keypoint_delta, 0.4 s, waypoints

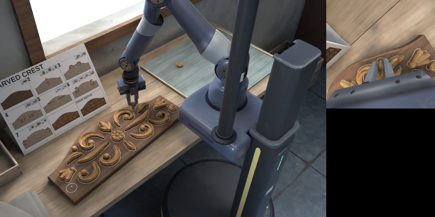R -128 1076 1131, 0 100 0, 94 0 35, 21. Base. Camera 1136, 0 70 71, 100 0 0

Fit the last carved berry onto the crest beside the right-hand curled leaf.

R499504501519500508480500493 B500500500
